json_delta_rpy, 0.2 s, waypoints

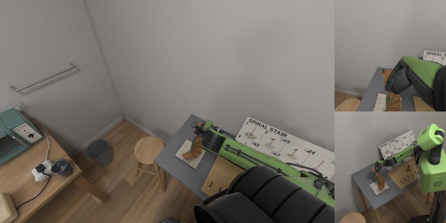R 412 -378 265, 51 12 -85, 30 -95 4, 4, tips 15 32 125, 16 58 126, 6 44 67, -10 41 60. Base. Head -29 46. Camera 121 -39 834, 61 -33 -72, -48 -88 0

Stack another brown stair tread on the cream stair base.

{"arm": {"position": {"x": -0.9, "y": 0.2, "z": -6.2}, "rotation": {"roll": -0.1, "pitch": -0.1, "yaw": 0.0}, "grip": 0.00, "thumb": {"thumb_x": -0.9, "thumb_y": 5.1, "thumb_z": -1.0}, "index": {"index_x": 0.6, "index_y": -5.6, "index_z": -2.1}, "ring": {"ring_x": 0.0, "ring_y": 0.4, "ring_z": -0.3}}}
